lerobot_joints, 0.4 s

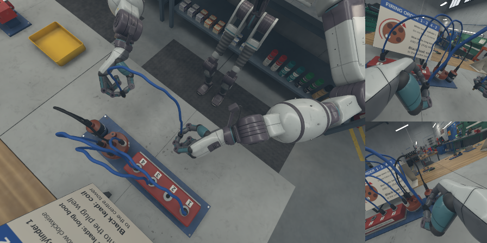R joints 90 48 -72 101 35 -41 113, 877 -105 146, 34 73 -59, 90 -43 -2, 3, tips 24 41 133, 27 72 135, 9 56 78. L joints 83 53 -63 94 78 -32 58, 852 159 130, 8 -79 -60, -99 -10 0, 6, tips 25 -39 133, 27 -75 135, 9 -56 78. Torso joints 465. Base. Camera 994 231 719, -31 -16 -94, -64 77 8
{"right_j1.pos": 90.0, "right_j2.pos": 48.3, "right_j3.pos": -72.0, "right_j4.pos": 101.3, "right_j5.pos": 35.2, "right_j6.pos": -41.0, "right_j7.pos": 112.6, "right_grip.pos": 2, "right_thumb_x.pos": 24.2, "right_thumb_y.pos": 40.9, "right_thumb_z.pos": 133.3, "right_index_x.pos": 27.5, "right_index_y.pos": 72.0, "right_index_z.pos": 135.3, "right_middle_x.pos": 8.9, "right_middle_y.pos": 56.0, "right_middle_z.pos": 78.4, "left_j1.pos": 83.2, "left_j2.pos": 52.6, "left_j3.pos": -62.6, "left_j4.pos": 94.4, "left_j5.pos": 78.3, "left_j6.pos": -31.6, "left_j7.pos": 57.9, "left_grip.pos": 5, "left_thumb_x.pos": 24.5, "left_thumb_y.pos": -38.9, "left_thumb_z.pos": 133.2, "left_index_x.pos": 27.0, "left_index_y.pos": -74.9, "left_index_z.pos": 134.7, "left_middle_x.pos": 9.0, "left_middle_y.pos": -55.8, "left_middle_z.pos": 78.5, "t1.pos": 464.5, "forward.pos": 0.0, "left.pos": 0.0, "turn_left.pos": 0.0}

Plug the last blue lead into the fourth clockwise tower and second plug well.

{"right_j1.pos": 87.5, "right_j2.pos": 39.0, "right_j3.pos": -68.2, "right_j4.pos": 99.0, "right_j5.pos": 18.6, "right_j6.pos": -60.0, "right_j7.pos": 128.8, "right_grip.pos": 0, "right_thumb_x.pos": 25.8, "right_thumb_y.pos": 52.9, "right_thumb_z.pos": 127.4, "right_index_x.pos": 29.1, "right_index_y.pos": 61.1, "right_index_z.pos": 130.1, "right_middle_x.pos": 8.9, "right_middle_y.pos": 56.5, "right_middle_z.pos": 77.7, "left_j1.pos": 83.3, "left_j2.pos": 52.5, "left_j3.pos": -62.6, "left_j4.pos": 91.3, "left_j5.pos": 76.3, "left_j6.pos": -31.4, "left_j7.pos": 59.9, "left_grip.pos": 0, "left_thumb_x.pos": 25.2, "left_thumb_y.pos": -43.3, "left_thumb_z.pos": 131.8, "left_index_x.pos": 27.9, "left_index_y.pos": -69.8, "left_index_z.pos": 131.9, "left_middle_x.pos": 9.0, "left_middle_y.pos": -55.3, "left_middle_z.pos": 78.1, "t1.pos": 465.2, "forward.pos": 0.1, "left.pos": -0.2, "turn_left.pos": 0.0}
